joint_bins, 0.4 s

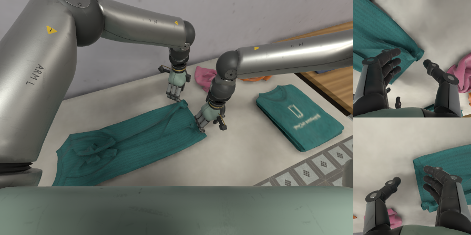R joints 101 33 -115 117 -69 0 64, 444 -145 84, -1 0 -100, -32 95 0, 50, tips 0 -35 145, 23 33 147, 0 33 147, -23 33 147. L joints 106 -5 -129 68 -57 30 -43, 602 -11 110, -1 0 -100, 87 -49 -1, 50, tips 0 35 145, 23 -33 147, 0 -33 147, -23 -33 147. Torso joints 739. Base. Head 0 58. Camera 125 -2 651, 53 0 -85, 0 -100 0

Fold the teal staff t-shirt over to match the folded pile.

120 120 126 125 132 121 128 97 128 128 128 128 128 128 128 127 128 128 127 128 111 118 132 105 121 124 64 96 128 128 128 128 129 128 128 128 128 128 129 128 128 128 128 128 128 128
